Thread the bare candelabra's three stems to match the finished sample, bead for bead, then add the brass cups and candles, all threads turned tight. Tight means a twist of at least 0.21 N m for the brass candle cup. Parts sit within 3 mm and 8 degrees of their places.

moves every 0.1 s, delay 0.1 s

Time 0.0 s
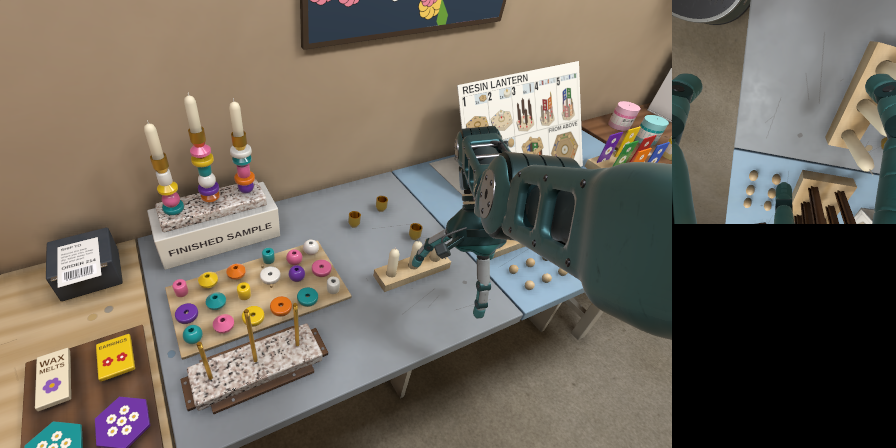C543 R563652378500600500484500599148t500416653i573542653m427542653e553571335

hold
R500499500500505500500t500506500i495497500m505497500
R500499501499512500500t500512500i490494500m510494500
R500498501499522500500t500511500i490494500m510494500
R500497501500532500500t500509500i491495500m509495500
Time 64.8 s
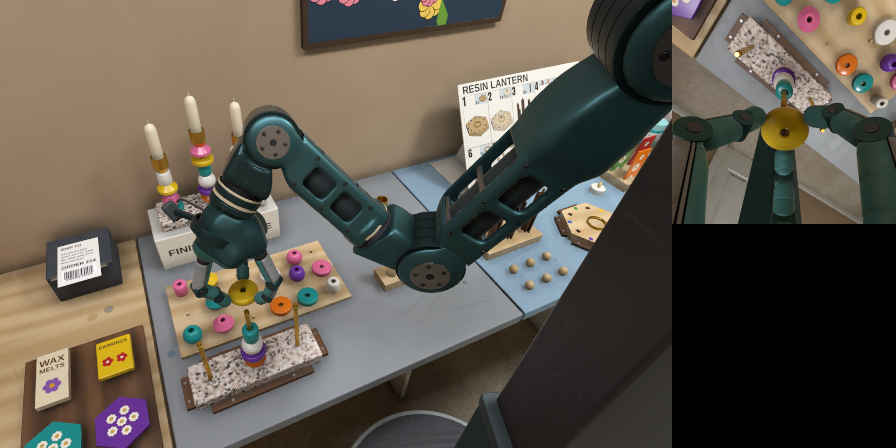C543 R469630345501600500579499561040t500473652i525514652m475515652e538608348

R500518500
R500512500
R500508500
R501508500
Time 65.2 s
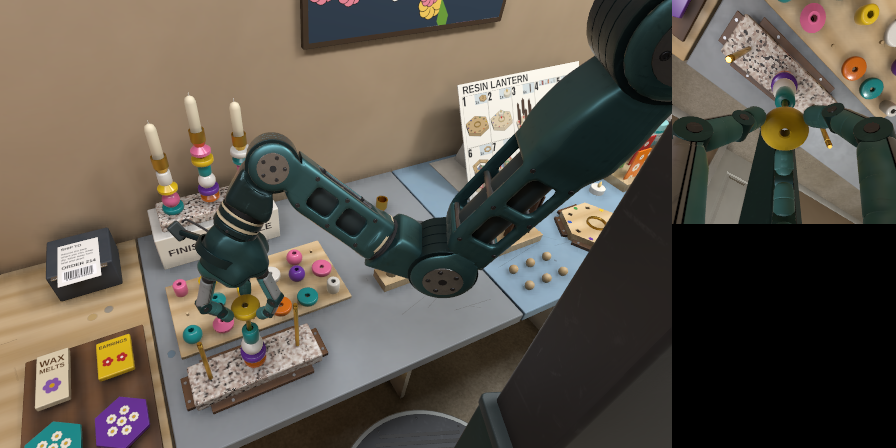C543 R469636345501600500579499561040t500473652i525514652m475515652e540609348

R501513500
R500518500
R500521500
R500520500t500504498i495497498
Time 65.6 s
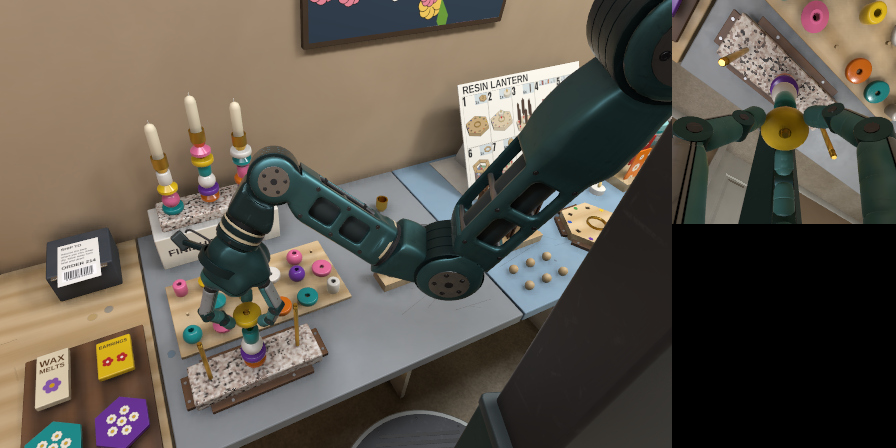C543 R469643345501600500579499561040t500473652i525514652m475515652e543610347

R500515500
R500508500t500505498i494497498m506496498
R500504500t500507498i491495497m509494497
Rt500510497i488493495m512492495
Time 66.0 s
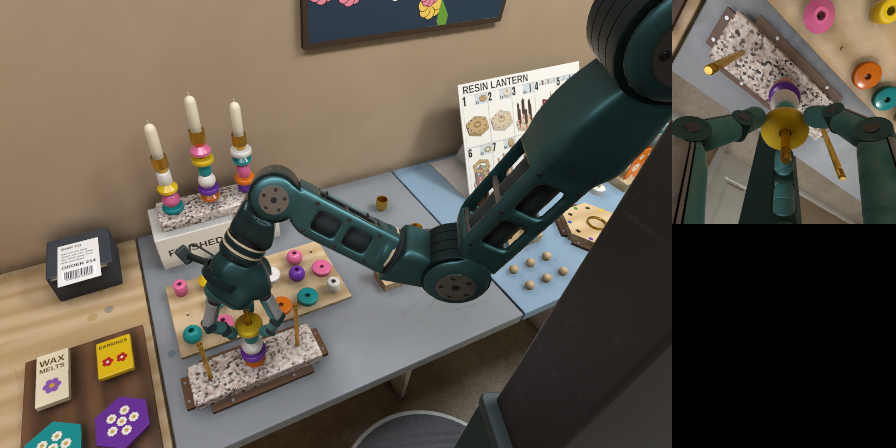C543 R469647345501600500579499561040t500473652i525514652m475515652e545611347

Ri487493495m513492495
hold
Rt500507498i491495497m509495497
R500499500t500502499i497498499m503498499
R500498500t500499500i501500500m499500500
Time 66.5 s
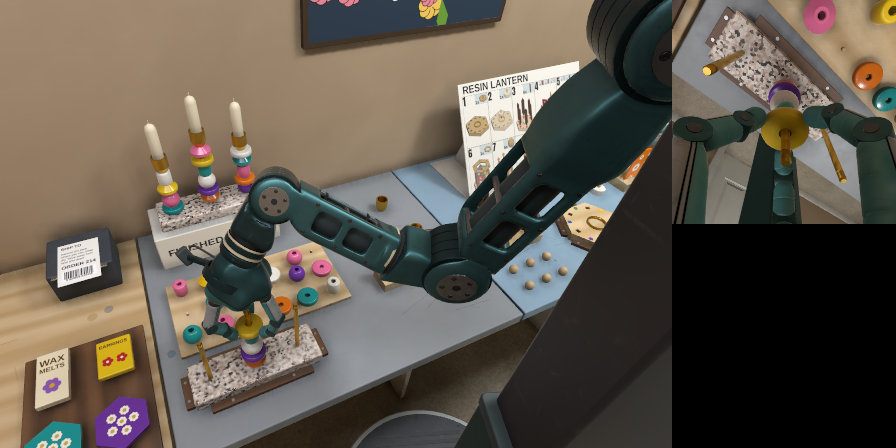C543 R469647345501600500579499561039t500473652i525514652m475514652e545611347

Rt500499500i501501500m499501500
R500497500t500498500i502501500m498501500
R500490501t500498500i502501500m498501500
R499480502500501500500t500496500i503502500m497502500
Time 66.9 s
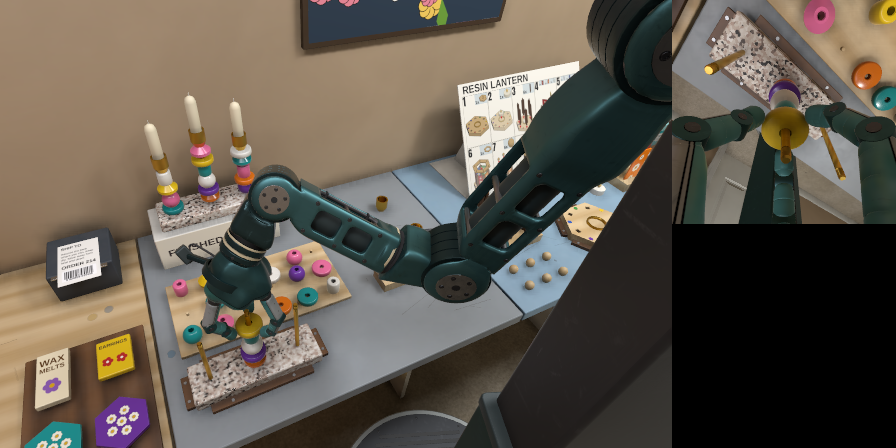C543 R469644346501600500579500561045t500470652i527516652m473516653e544611347

R495470506500506500500t500496500
R490465510500511500500t500496500
R485473515500516500500
R482487518500518499500
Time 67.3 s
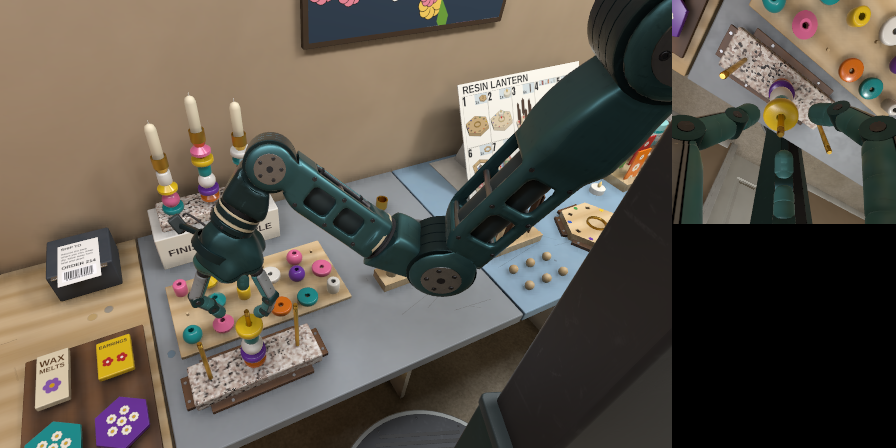C543 R465633351500600500589500546051t500466652i529517652m470517653e537608349

R481501520500520499500
R481512520501520500500
R481525519501519500500
R482536518501519501500
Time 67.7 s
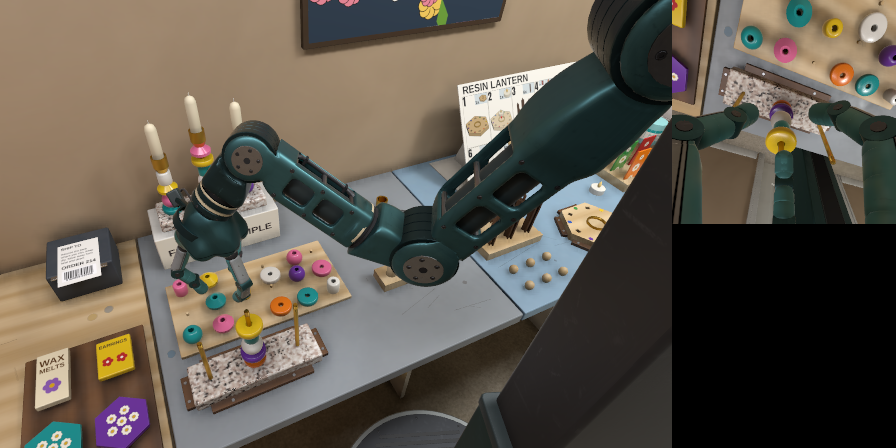C543 R457639359502600500598498519051t500466652i529517652m470517653e533606351

R484546516500517501500
R487551514500514501500
R491549510501510501500
R495544506501506501500
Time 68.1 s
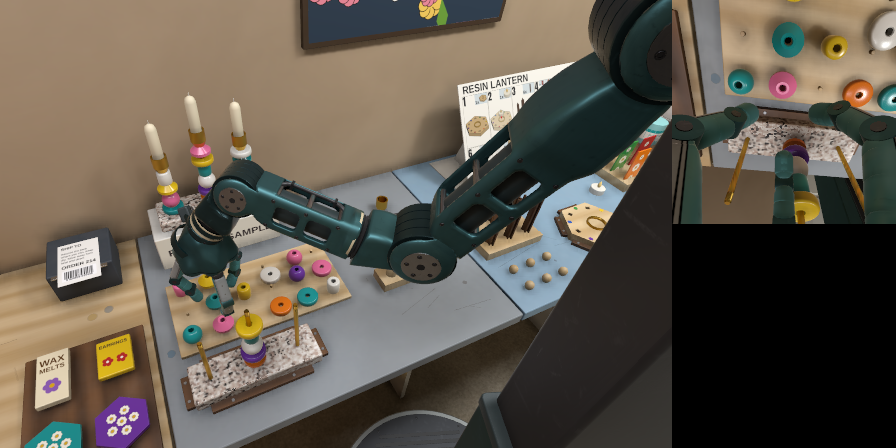C543 R452659365502600500600498500052t500466652i529517652m470517653e533606351

R497534503500503501500
R498522502500502501500
R499510501
hold
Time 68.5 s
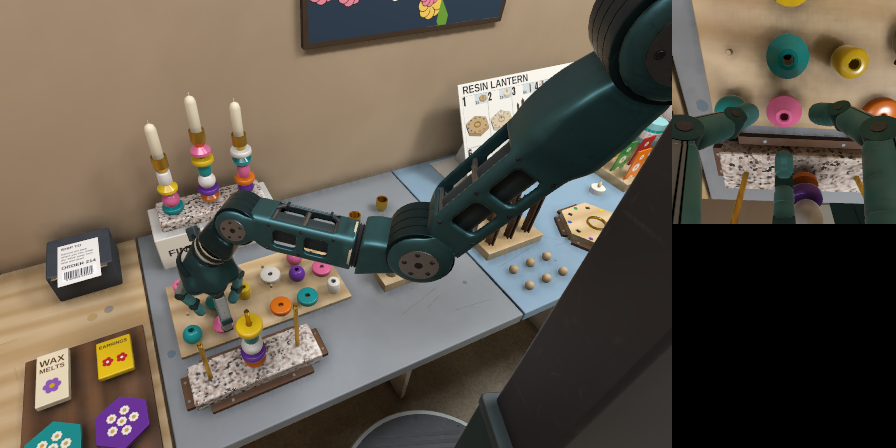C543 R451667365501600499600499498052t500466652i529517652m470517653e533605352

hold
hold
R501507500
R501514500
R501517500
